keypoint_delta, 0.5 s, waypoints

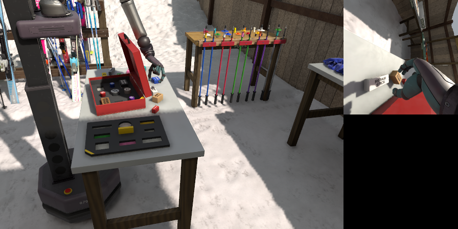R -83 598 1360, -18 86 -48, 94 0 -35, 49, tips 15 15 125, 23 78 125, 6 79 125, -10 40 66, -21 39 60. Base. Camera 1471, 1 52 85, 100 -3 0

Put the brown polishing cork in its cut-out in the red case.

R533533414490503519482503502t500500500i500501500m500500500r500500500l500500500 B500500500
